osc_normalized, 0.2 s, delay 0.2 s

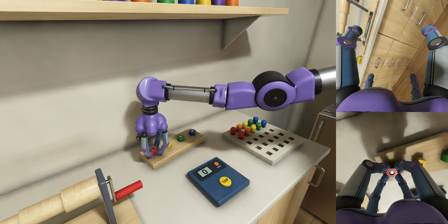R 776 -440 54, 2 0 -100, -92 39 -2, 27, tips 0 -22 178, 22 0 178, -1 25 178, -25 1 178. L 694 356 40, 34 -78 -52, -94 -26 -22, 195, tips 0 110 179, 110 0 179, 0 -110 179, -110 0 179. Camera 685 167 519, 3 -90 -43, -100 -1 -4

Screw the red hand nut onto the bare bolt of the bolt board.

[-0.007, -0.001, 0.000, 0.017, -0.011, -0.567, 0.87, 0.000, 0.000, 0.000, 0.000, 0.000, 0.000, 0.000, 0.000, 0.000, 0.000, 0.000, 0.000, 0.000, 0.000, 0.000, 0.000, 0.000, 0.000, -1.00, 0.000, 0.000, 0.000, 0.000, 0.000, 0.000, 0.000, 0.000, 0.000, 0.000, 0.000, 0.000]
